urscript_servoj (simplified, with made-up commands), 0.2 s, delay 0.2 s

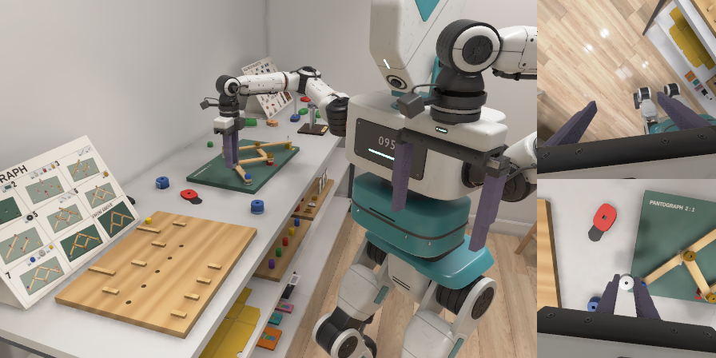R joints 74 114 -69 112 -81 94 57, 245 -558 897, 1 0 -100, -85 -52 0, 29. L joints -9 138 37 105 -38 94 -143, 349 268 1107, 0 0 -100, 0 -100 0, 128. Torso joints 271. Base. Camera 867 576 1442, -51 -75 -43, -82 57 -2
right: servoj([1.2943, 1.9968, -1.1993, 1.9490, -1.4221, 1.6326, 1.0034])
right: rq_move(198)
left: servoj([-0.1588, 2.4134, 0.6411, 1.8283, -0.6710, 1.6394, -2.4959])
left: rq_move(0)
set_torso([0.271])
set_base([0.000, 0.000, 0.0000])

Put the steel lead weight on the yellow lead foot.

right: servoj([1.3345, 2.2963, -1.3169, 1.9248, -1.3999, 1.5877, 0.6750])
right: rq_move(254)
left: servoj([-0.1584, 2.4128, 0.6407, 1.8297, -0.6723, 1.6384, -2.4955])
set_base([0.000, 0.000, -0.0001])
